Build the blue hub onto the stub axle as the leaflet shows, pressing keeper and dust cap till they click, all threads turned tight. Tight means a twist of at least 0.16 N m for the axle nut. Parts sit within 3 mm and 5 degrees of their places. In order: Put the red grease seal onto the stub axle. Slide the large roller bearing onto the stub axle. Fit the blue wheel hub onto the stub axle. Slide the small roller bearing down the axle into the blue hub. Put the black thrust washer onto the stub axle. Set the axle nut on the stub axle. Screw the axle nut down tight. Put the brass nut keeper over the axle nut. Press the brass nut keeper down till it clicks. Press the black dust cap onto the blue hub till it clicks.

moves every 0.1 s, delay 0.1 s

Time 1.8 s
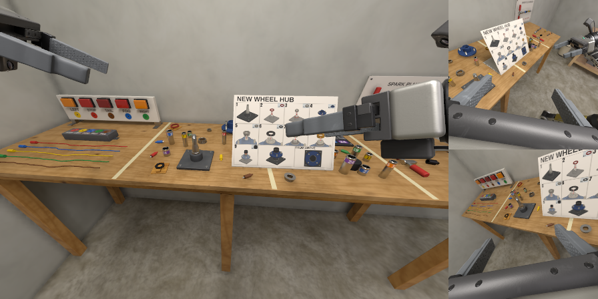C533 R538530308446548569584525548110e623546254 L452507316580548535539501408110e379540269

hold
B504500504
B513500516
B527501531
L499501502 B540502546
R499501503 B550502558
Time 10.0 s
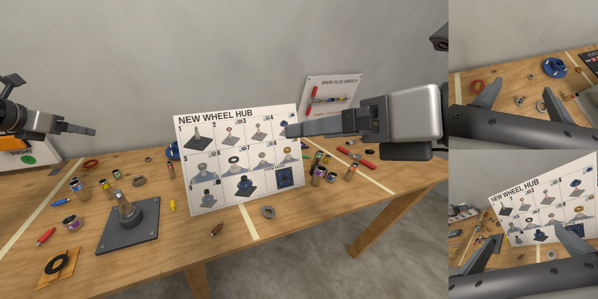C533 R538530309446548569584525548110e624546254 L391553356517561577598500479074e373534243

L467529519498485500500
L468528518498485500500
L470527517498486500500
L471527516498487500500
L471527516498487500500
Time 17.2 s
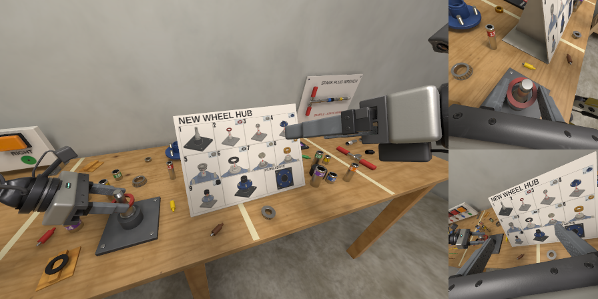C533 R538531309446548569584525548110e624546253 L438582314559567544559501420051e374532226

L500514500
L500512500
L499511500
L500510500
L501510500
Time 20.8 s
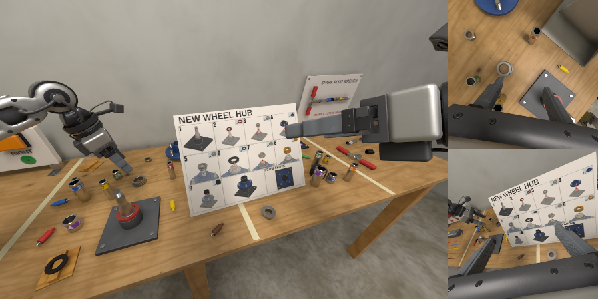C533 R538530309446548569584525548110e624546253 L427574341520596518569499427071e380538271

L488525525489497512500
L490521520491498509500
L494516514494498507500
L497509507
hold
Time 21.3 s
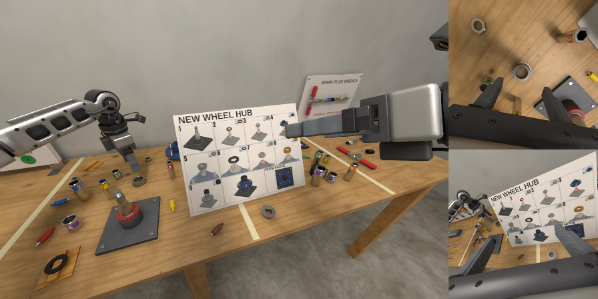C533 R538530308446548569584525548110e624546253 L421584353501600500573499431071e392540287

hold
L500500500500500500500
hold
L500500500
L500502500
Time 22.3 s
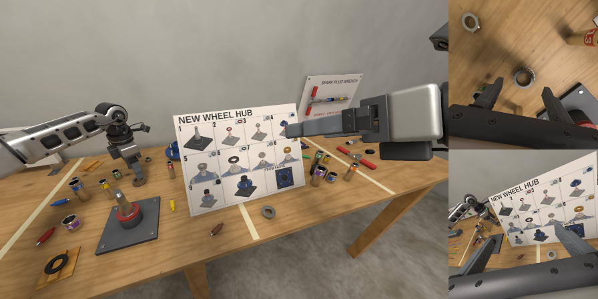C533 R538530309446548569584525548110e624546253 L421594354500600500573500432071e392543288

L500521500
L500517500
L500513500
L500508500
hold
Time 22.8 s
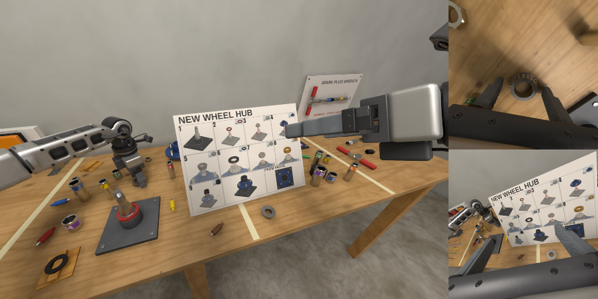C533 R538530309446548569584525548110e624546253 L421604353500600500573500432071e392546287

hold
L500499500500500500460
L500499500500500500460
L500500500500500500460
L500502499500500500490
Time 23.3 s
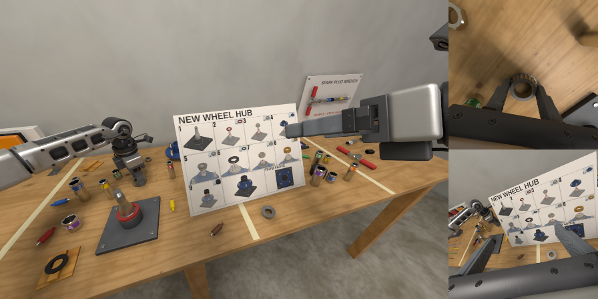C533 R538530309446548569584525548110e624546254 L421603354500600500573500431046e392547288

L500503499500500500490
L500503499500500500490
L500503500499500500490
hold
hold
L500503499500500500500
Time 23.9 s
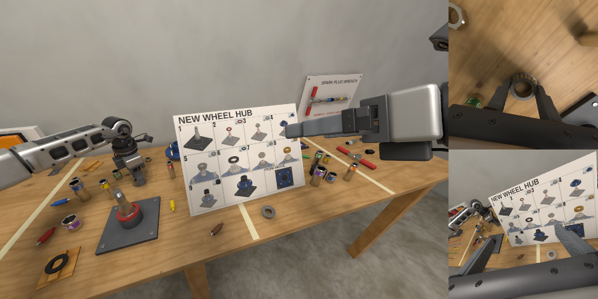C532 R538530309446548569584525548110e624546254 L421603354500600500573500432046e392546288

hold
hold
hold
Le500492502
L500503500e500488502
Le500486502
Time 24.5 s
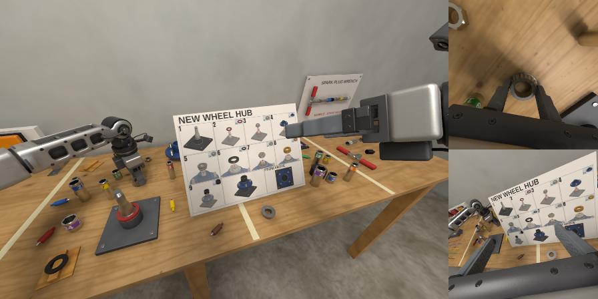C533 R538530309446548569584525548110e624546254 L421603354500600500573500432046e392545288

Le500484502
Le501485503
Re500499500 Le501485502
Le503485502
Le503484502
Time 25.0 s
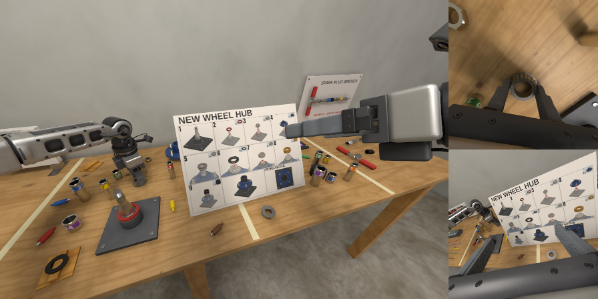C532 R538530309446548569584525548110e624546254 L421603354500600500573500432046e392537289

Le503485502
Le504486503
Le504488503
hold
hold
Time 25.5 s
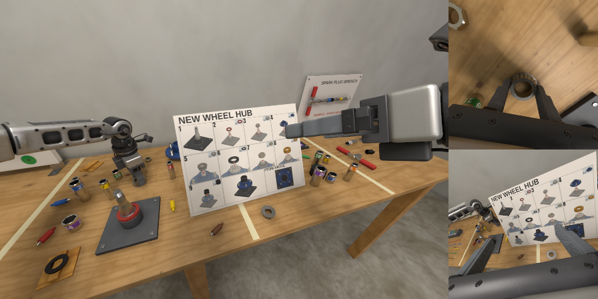C532 R538530309446548569584525548110e624546253 L421603354500600500573500431046e394529290

hold
L500503500500500500506
L500502499
L500492499
L501480497500499500500
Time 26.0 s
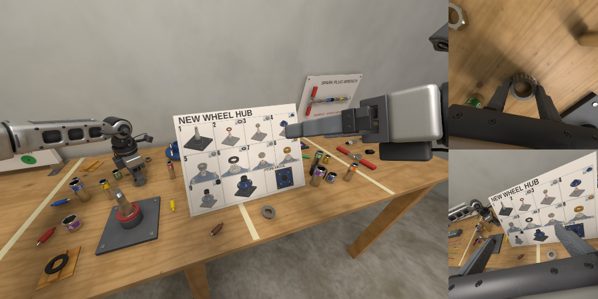C533 R538530309446548569584525548110e624546253 L421603354500600500573500431046e394529290

L504467491500496500500
L507462482499493500500
L510461476500490500500
L511461472500489500500e488487481
L512462469499488500500
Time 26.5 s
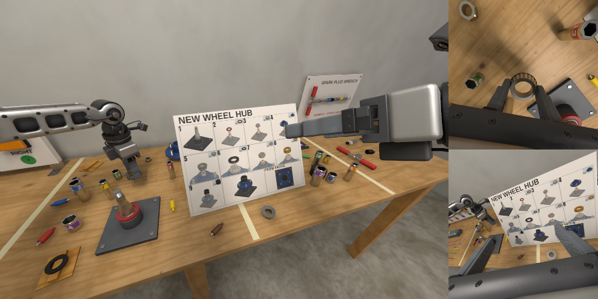C533 R538530309446548569584525548110e624546253 L424587347500600501579500439046e390524284

L513464467499487500500
L514467465499486500500
L515470463500485500500
L516478463500485500500
L515488464499485500500
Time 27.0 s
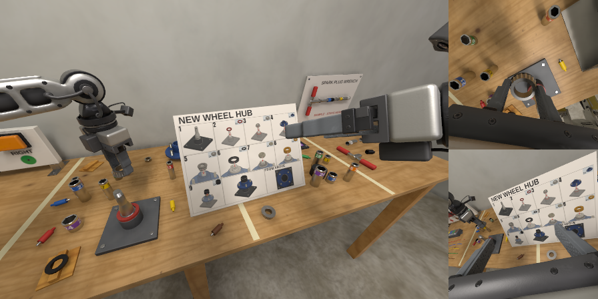C533 R538530309446548569584525548110e624546253 L431569329500600501591501459046e384520274

L512499470499488499500
L508506479499492499500
L504506489499496500500
hold
L501500500
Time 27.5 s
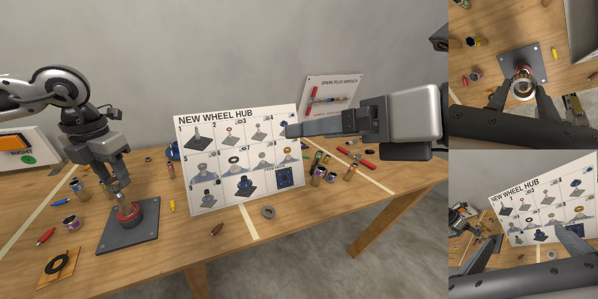C533 R538530309446548569584525548110e624546253 L436568316500600500597500477046e381522270

hold
L500500499
L500503495
L500507491501500499500
L500513493
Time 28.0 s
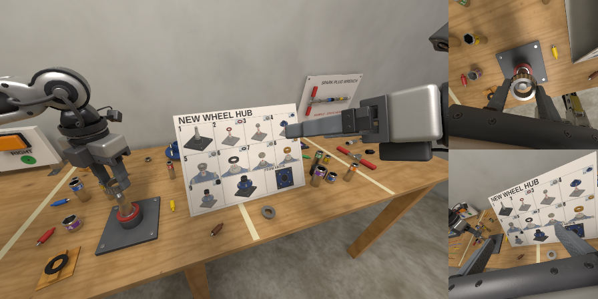C533 R538530309446548569584525548110e624546253 L436569314500600500597500477046e381522269

L500518497
L500520500e499503499
L500520500e500500499
L500517500e500502500
L500515500
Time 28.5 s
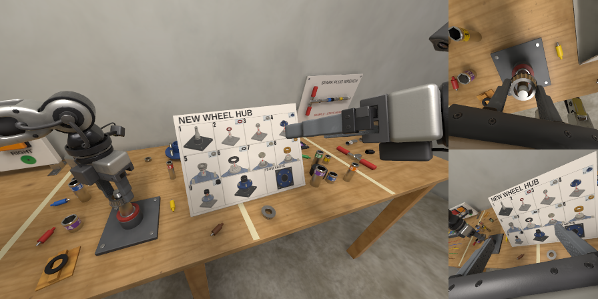C533 R538530309446548569584525548110e624546253 L436578313501600501597500477046e380525268

L500515500
L500515499
L500514500
L500513500
L500512500
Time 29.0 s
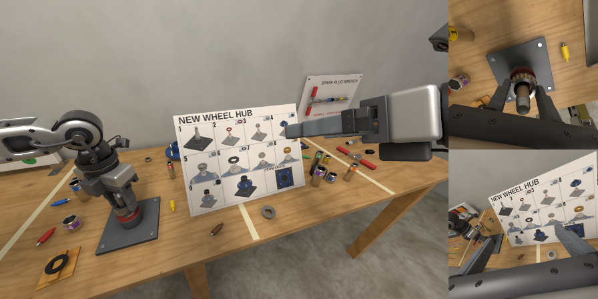C533 R538530309446548569584525548110e624546253 L436587313500600501597500477046e380527268

L500511500
L500507500
hold
hold
L500501500500500500524
hold
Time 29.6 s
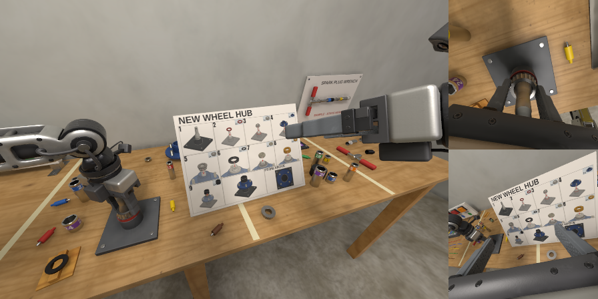C533 R538530309446548569584525548110e624546253 L436590313501600501597500477046e379528268

hold
hold
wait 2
L501489506502499500500
L502479514504499500500
L504476530508499499500
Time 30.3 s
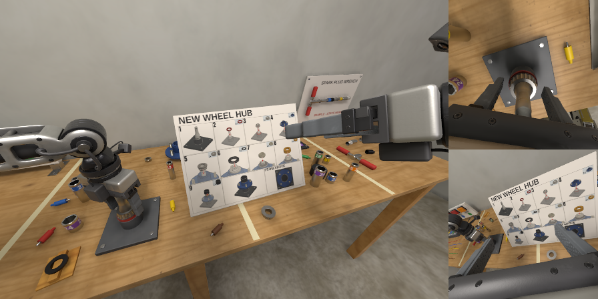C533 R538530309446548569584525548110e624546253 L436589314501600502597500477070e380528268

L506479544512499498500
L507482553514499497500e511487516
L508483556515499497510e512488517
L508485557516499497500e513490517
L508488557516499497500e513493517
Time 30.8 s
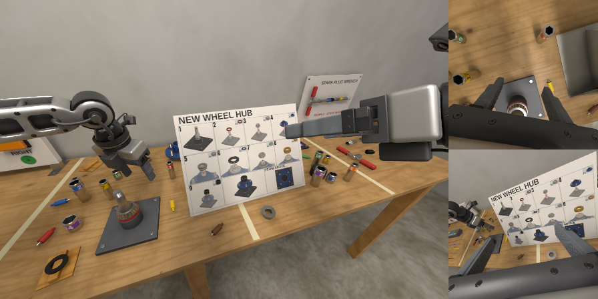C533 R538530309446548569584525548110e624546253 L440578336504597522598501479073e384522275

L507492557516498497500e514494518
L507496556516498496500
L507499554515499497500
L507501552515499497500
L507503550515499498500
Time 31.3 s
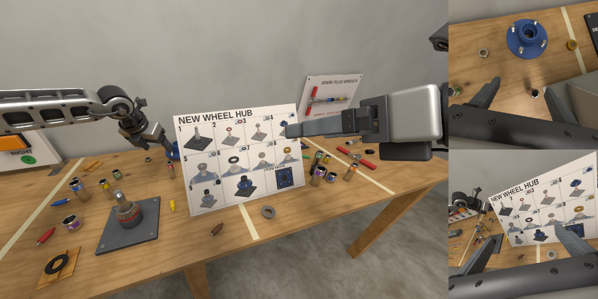C533 R538530309446548569584525548110e624546253 L444574366509587548598500482080e392520285

L506505547514499498500
L505506544513499498500e517505517
L505506541512499498500
L504505535510499498500
L503505527508499498500
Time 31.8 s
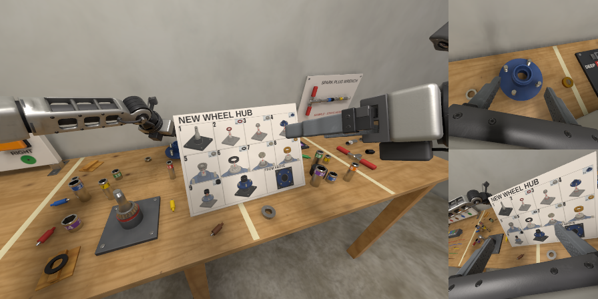C533 R538530309446548569584525548110e624546253 L447576391510573567599501484080e401523295

L502503515
L501501505502500500500
L500500500
hold
hold
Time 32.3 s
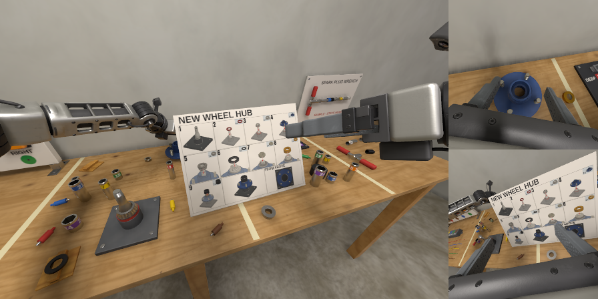C533 R538530309446548569584525548110e624546253 L448577398511568573599500485080e404525298

hold
L501508505498496500500
L501517510497492500500
L502523510497493500500
L501524506498495500500
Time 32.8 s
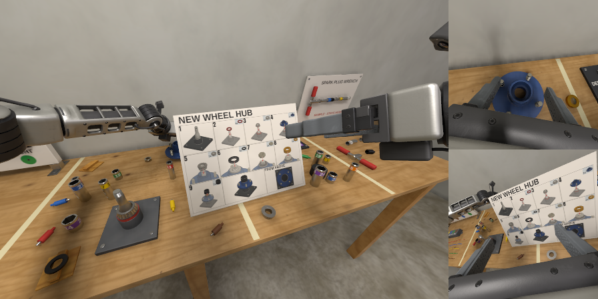C533 R538530309446548569584525548110e624546253 L448582401506570571600500491080e408526300

L500522503
L500519501
L500512500
hold
hold
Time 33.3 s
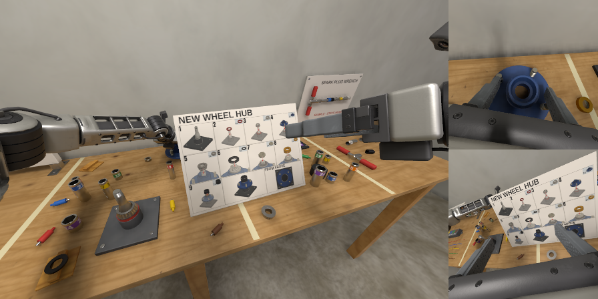C533 R538530309446548569584525548110e624546253 L448591402504571571600500494080e411531303

hold
L499503500
L499506500
L500507500
L501506500
L501505500
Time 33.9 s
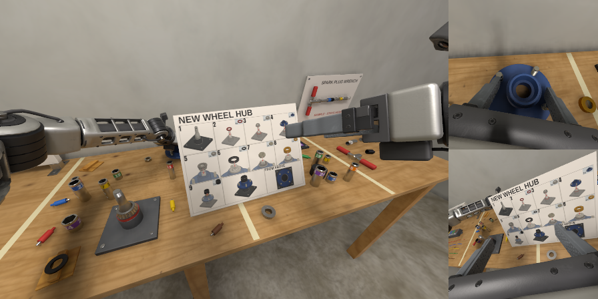C532 R538530309446548569584525548110e624546254 L448593402504570571600500495080e411532303

L501505500499500500500
hold
L501505500499500499460
L501504500499500499460
L501504500499501499460
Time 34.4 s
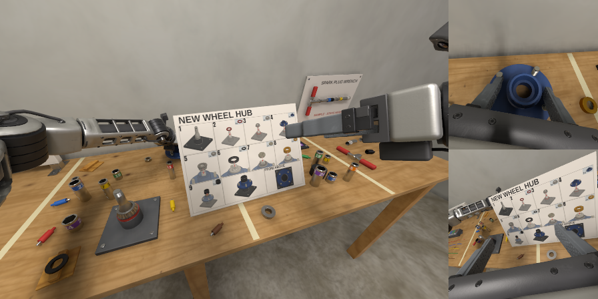C532 R538530309446548569584525548110e624546254 L448593402503570571600501495060e412532304

L500503500499501500490
L500503500499500500490
L500503500499500500490e502498501
Le502498501
hold
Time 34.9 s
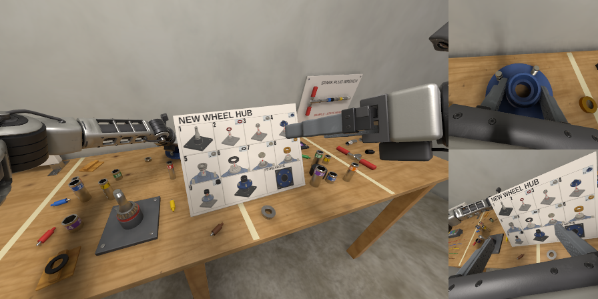C532 R538530309446548569584525548110e624546253 L448594402503570571600500495058e412532304

hold
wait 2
L500491500
L500478499499501500500
L499462491500506499500
L500449482503512499500
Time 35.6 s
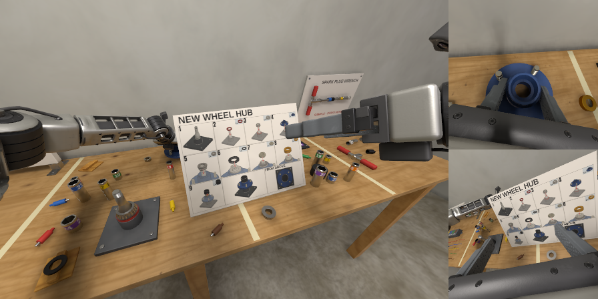C533 R538530308446549569584525548110e624546252 L448589399506573568600500491058e410529301

L499448472503515499500
L498456468502517499500e467486472
L498461468503519499500e469491471
L498465467503519499500e472497472
L498466467503519499500e475500473
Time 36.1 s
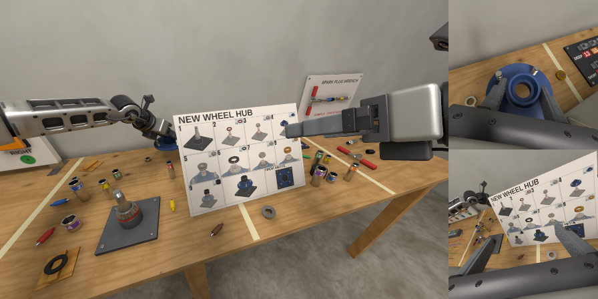C533 R538530308446548569584525548110e624546253 L446571383527572563592499461058e393524287

L498467467503519499500e478502474
L499469466503518499500e480504474
L498472466502518499500e483505476
L498475465502519498500e485507478
L497477466503519498500e486506477
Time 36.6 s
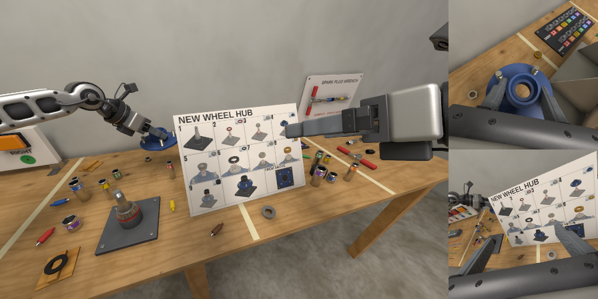C533 R538530308446548569584525548110e624546253 L445561367545573552576499435058e385526277

L497480465503518498500
L497482465502518499500
L497485464501519499500
L497487464502519498500
L496489464502518498500
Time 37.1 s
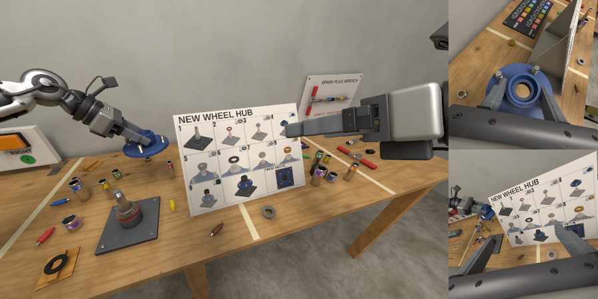C533 R538530308446548569584525548110e624546253 L443556349561572533549499413058e379529267

L496491464501518499500
L496493464501518499500
L496495463501519498500
L495496463501519498500
L495497464501518498500
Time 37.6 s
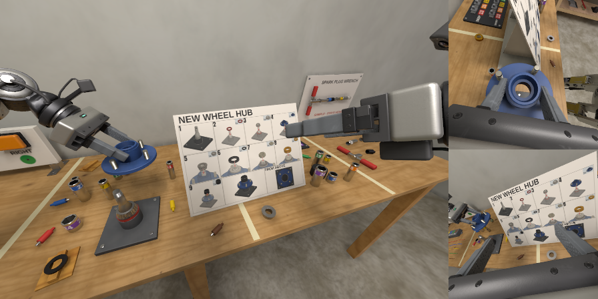C533 R538530308446548569584525548110e624546253 L440556328570571509514499401058e376533258

L495499465501518499500
L495500467500517499500
L496500474500513498500
L497498481500509498500
L498496490500505499500
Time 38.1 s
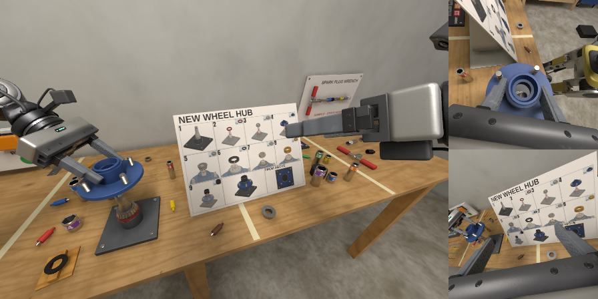C533 R538530308446548569584525548110e624546253 L438558315571570492489499401058e374535253

L500495496
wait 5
L500495499
hold
hold
L500496499500500498500
